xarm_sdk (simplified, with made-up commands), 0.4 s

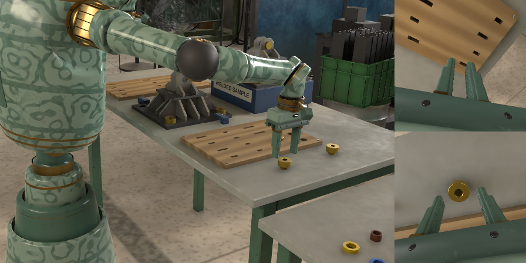R 466 -533 872, -1 1 -100, -100 0 1, 53. L 430 362 985, 0 1 -100, -96 -27 0, 18. Base. Camera -393 -1426 1376, 51 79 -35, 84 -54 2
right.set_servo_cartesian([466.4, -533.2, 872.1, 179.7, 0.7, -90.0])
right.set_gripper_position(407)
left.set_servo_cartesian([430.4, 362.0, 984.6, -180.0, 0.5, -74.1])
left.set_gripper_position(138)
base.move(0.0, 0.0, 0.0)

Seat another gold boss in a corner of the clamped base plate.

right.set_servo_cartesian([469.6, -533.6, 848.8, 179.6, 0.8, -90.3])
right.set_gripper_position(322)
left.set_servo_cartesian([430.4, 362.1, 984.5, -180.0, 0.5, -74.1])
